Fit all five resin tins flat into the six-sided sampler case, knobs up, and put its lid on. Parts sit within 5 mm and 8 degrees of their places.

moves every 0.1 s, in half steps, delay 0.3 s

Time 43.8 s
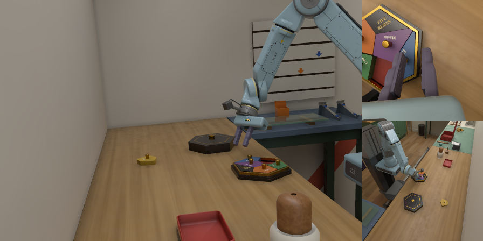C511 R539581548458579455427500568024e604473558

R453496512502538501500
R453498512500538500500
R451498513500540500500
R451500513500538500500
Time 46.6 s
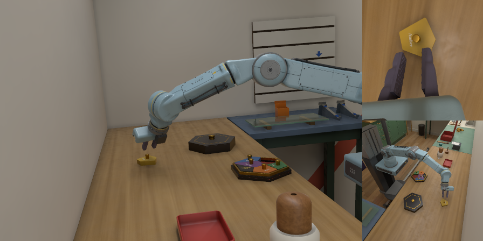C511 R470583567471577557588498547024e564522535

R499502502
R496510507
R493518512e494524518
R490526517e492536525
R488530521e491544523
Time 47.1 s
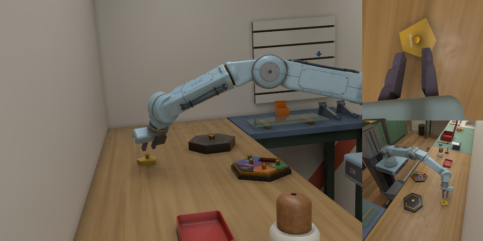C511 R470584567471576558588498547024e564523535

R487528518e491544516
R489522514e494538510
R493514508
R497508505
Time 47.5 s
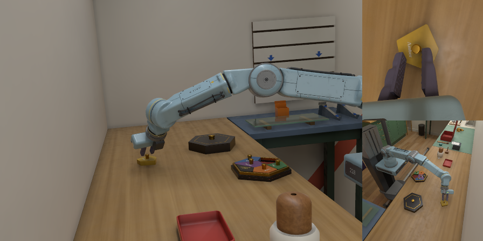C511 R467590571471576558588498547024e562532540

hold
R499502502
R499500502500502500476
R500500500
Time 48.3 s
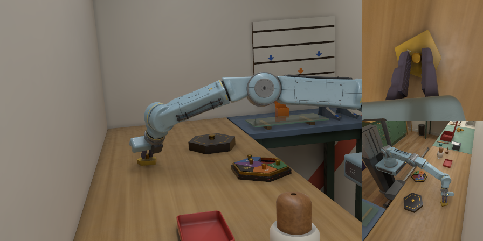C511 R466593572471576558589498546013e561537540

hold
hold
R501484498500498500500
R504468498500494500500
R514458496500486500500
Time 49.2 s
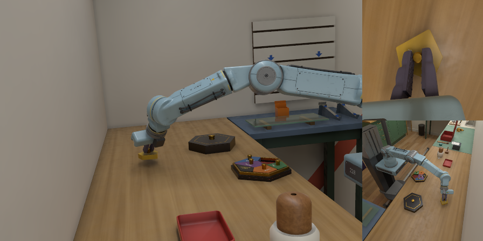C511 R468586572467576556585498553012e563528541

R546484485500464500500
R545490483500464500500
R545492483498462499500
R547494484498462499500
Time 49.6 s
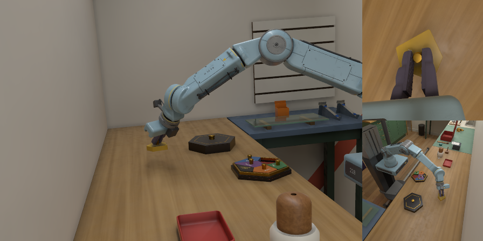C511 R477579569455577546569498572012e572506546

R546498485498462499500
R543500482500462500500
R544500484500462500500
R544500484500464500500
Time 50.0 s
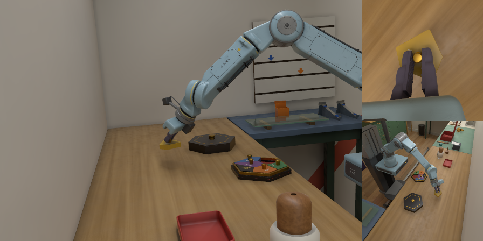C511 R488578565443577528543498590012e583491551

R544500484498462499500
R543500482498462499500
R544502484500464500500e523476497
R546502481500462500500e517476482
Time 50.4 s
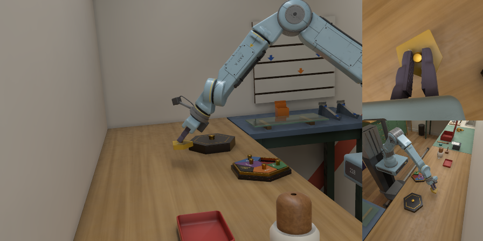C511 R498578561438577511515499599012e590484555

R544500480500462500500e518480490
R549502485498462499500e519484504
R547502484500464500500e520488514
R544500484500464500500e519490518
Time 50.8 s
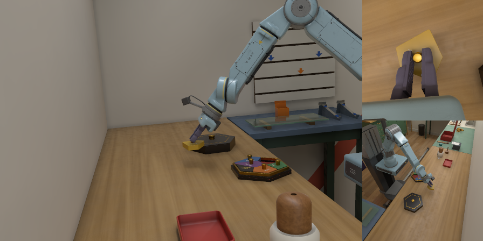C511 R506578558437578495490499600012e594480554

R545500483500462500500e519492518
R543502482500462500500e516494516
R544502480498462499500e514494515
R546500481498462499500
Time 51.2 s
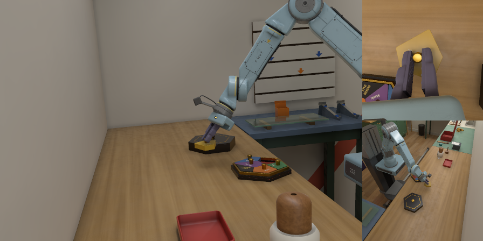C511 R516578554441578477463499593012e599477556

R547500484500464500500
R545500483500464500500
R546500481500462500500
R546500481500462500500
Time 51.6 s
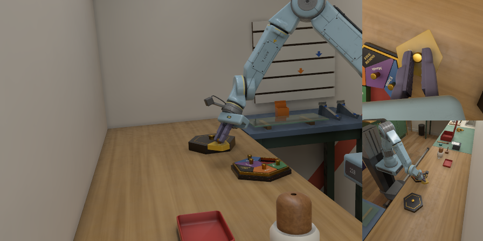C511 R527578550450578461438500578012e602475559

R545500483501462498500
R546502481501462498500
R546502481500462500500
R548502482498462499500
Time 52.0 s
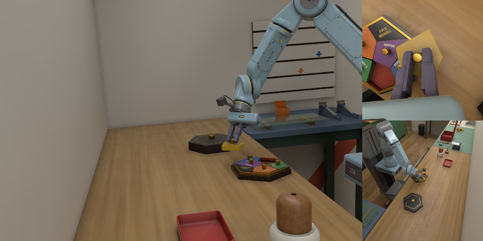C511 R537578546463578449419500558012e605474562

R548502482498462499500
R546504481500464500500
R548506482500464500500
R545508483500464500500
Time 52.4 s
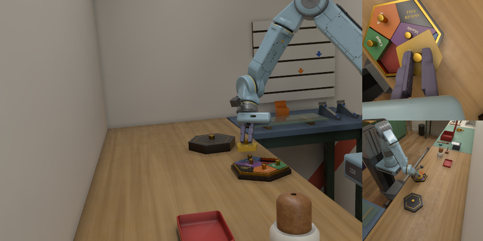C511 R547578542480578440405501533012e606474563

R540512484500468500500
R533514487500474500500
R527520490501480498500
R517522494501486498500
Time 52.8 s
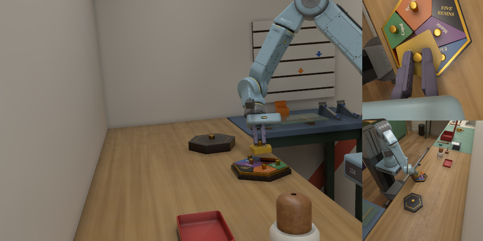C511 R557580538496577437400500506012e606474563

R506520497500492500500
R501514498
hold
hold
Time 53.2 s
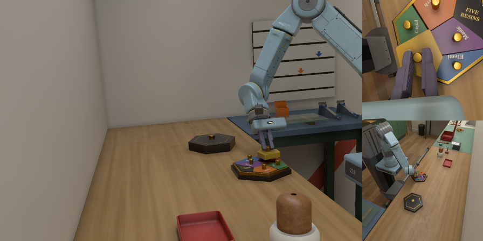C511 R562584536506578437400501492012e604476564

hold
hold
R502504501
R502506501
R500508500
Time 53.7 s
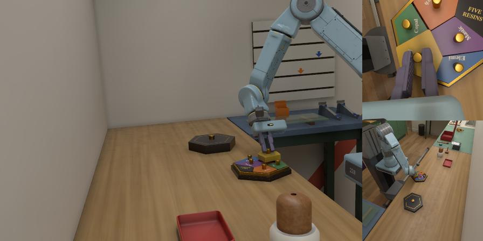C511 R562585535506578437400500492012e603477564

R500506500
R500506500
R499508502
R499508502
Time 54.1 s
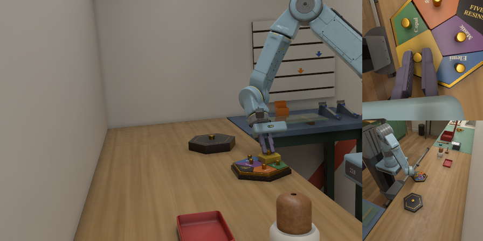C511 R562587536506578437400501492012e602478565

R500508500
R501510498
R500510500e497508510
R500508500e498508511
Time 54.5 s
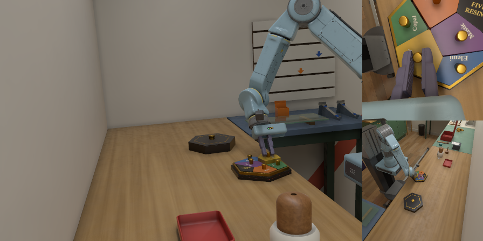C511 R562588536506578437400500492012e601479566

R500506500
R500506500
hold
hold
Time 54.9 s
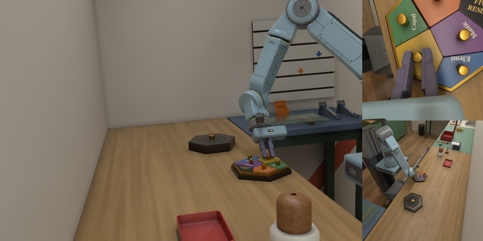C511 R562590536506578437400501492012e600480567

hold
R498500499500500500512
R496500500
hold
hold
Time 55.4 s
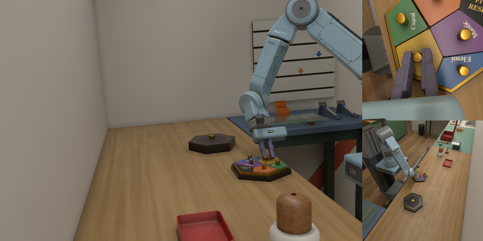C511 R562591536506578437400501492012e600481568

hold
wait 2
R498486503
R493470512500502500509
R483454532500514500500
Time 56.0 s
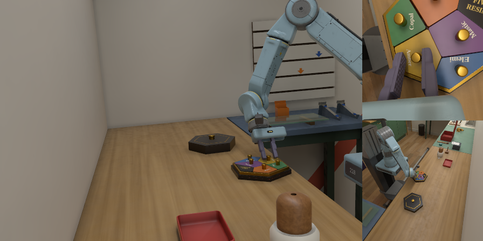C511 R562591536506578437400501492024e600481567

R474446552500524500500
R469454568500530500500
R467468576500536500500
R465482579502536501500
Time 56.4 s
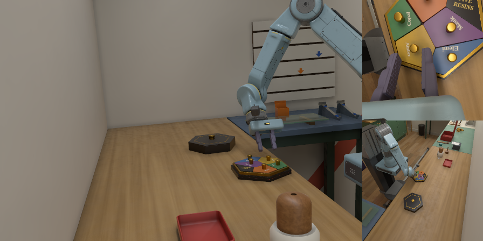C511 R559584541501578437400501499033e603478566

R466490577502536501500
R468496578500536500500
R467498580500536500500
R467500580500536500500
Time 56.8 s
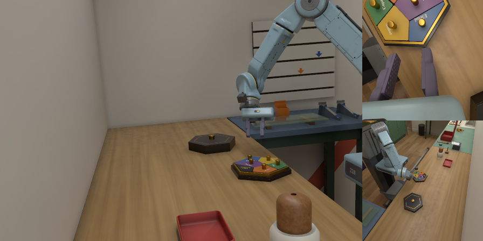C511 R552577557485578440403500524033e609475569

R466500577501536498500
R468500578503536499500
R466500577502536501500e498514522
R468502578502536501500
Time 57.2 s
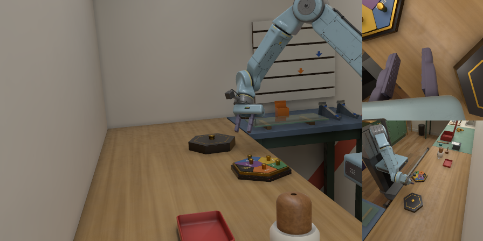C511 R544577577468578447415501553033e608478574

R468502578500536500500
R466502577500538500500
R466504577503536499500
R467506568503532499500
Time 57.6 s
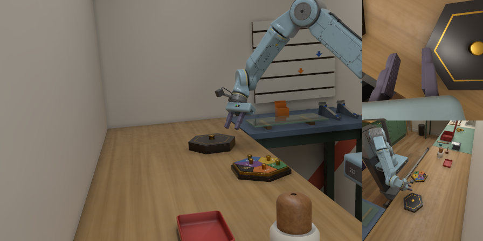C511 R536577594455579458433500574033e607482578

R471508557500528500500
R479512539500520500500
R486512520500510500500
R493508508502504501500
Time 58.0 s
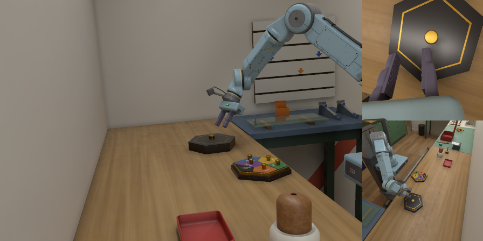C511 R530578608447579470451500587033e604485580

hold
hold
hold
R493510496
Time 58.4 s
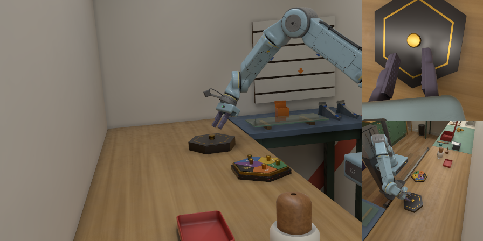C511 R528580612445579474457500590033e602488581

R488520493
R483528490
R481528489
R482526487
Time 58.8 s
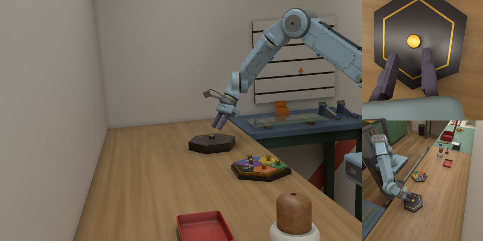C511 R527581611445579474457499590033e602488581

R486522492
R491514495
R495508497
hold
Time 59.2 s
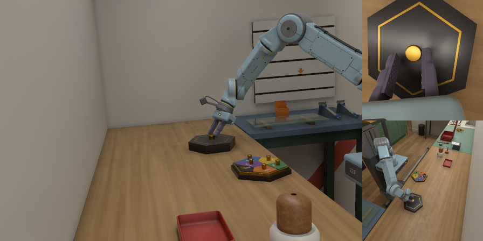C511 R523587609445579474457499590033e598492582

hold
R500500500500500500467
hold
hold
hold
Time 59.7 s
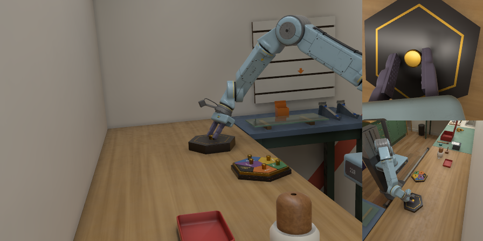C511 R522589608445579474457499590033e597494582

hold
hold
hold
hold
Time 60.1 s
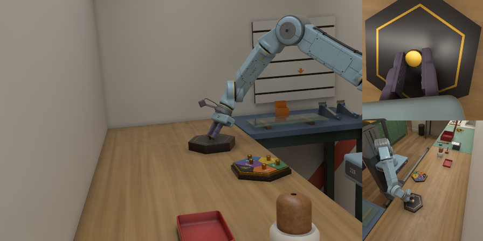C511 R522589608445579474457499590023e597494582

R500486500
R502468497
R507444481500496500500
R515434463500492500500
R526448436500488500500
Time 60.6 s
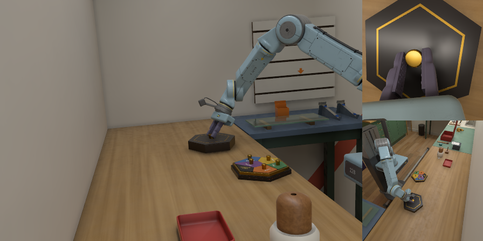C511 R522587608445579474457499590022e597493582

R535470414498486499500
R535488405498486499500e530458469
R537496401500484500500
R538500404500484500500
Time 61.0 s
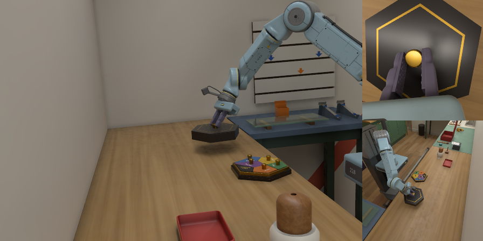C511 R527575595447579470450500587022e603481573

R537500401500484500500
R537500401498484499500
R539498402498484499500
R537498406500484500500
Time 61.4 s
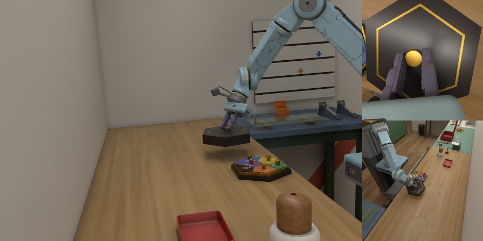C511 R534574576450579465441499581022e608475568

R538500404500484500500
R539500402498484499500
R536502407498484499500e511486477
R532506419500486500500e507490483
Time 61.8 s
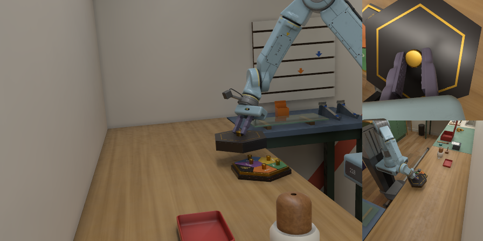C511 R543574555455579459432499573022e612469561

R527510430500488500500e501496487
R519520453500492500500e489504498
R511528474
R504526489
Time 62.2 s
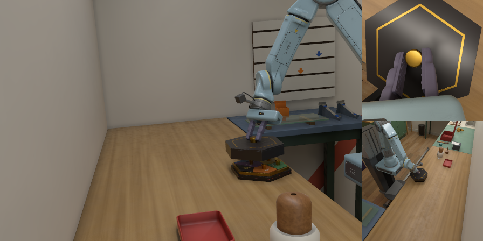C511 R550575536460579454424500565022e614466555

R502518497
hold
hold
hold
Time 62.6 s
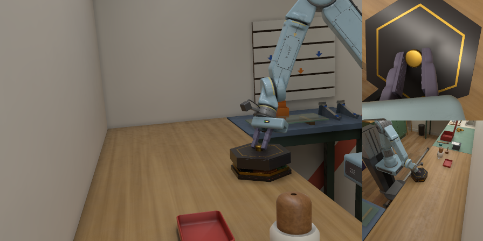C511 R552581530461579453423500563022e611468556

R500502500
R500508500500498500500
R500510500
R500510500
R502510501
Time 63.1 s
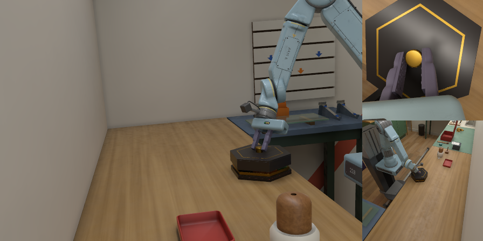C511 R552581530461579453423500563022e610469557

R500510500
R500510500
R500508500
R500506500
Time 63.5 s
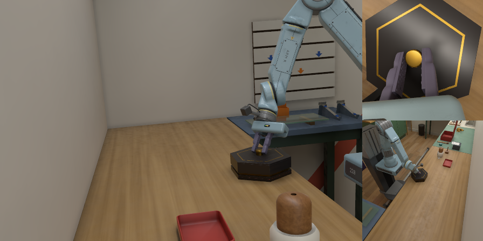C511 R552584530462579453422500563022e608470558

R500506500
hold
hold
R500500500
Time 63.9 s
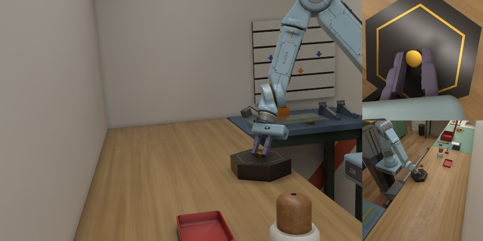C511 R552585530462579453422500563022e607471559

hold
hold
hold
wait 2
R499500502500500500516
